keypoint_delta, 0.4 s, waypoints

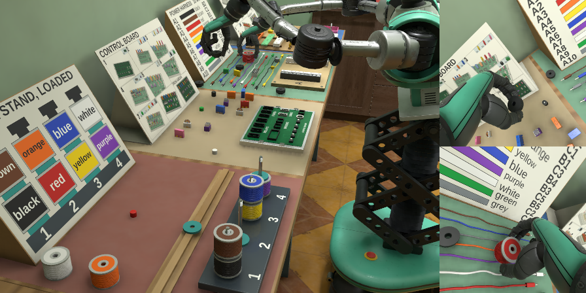R 125 601 1982, 1 100 1, -80 0 60, 56, tips 15 11 125, 24 81 125, 6 82 125, -10 40 66, -21 39 60. L -11 460 1543, 0 100 2, 96 0 -29, 27, tips 15 -24 125, 24 -66 125, 7 -66 126, -10 -43 56, -22 -42 51. Base. Camera 1436, 0 47 88, 100 0 0

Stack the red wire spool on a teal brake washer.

R500501499489501510510501493t500506500i500492500m500492500r500499500l500501500 L502500398490499503517500494t501487497i499507498m500507498r500500500l500500500 B500499500
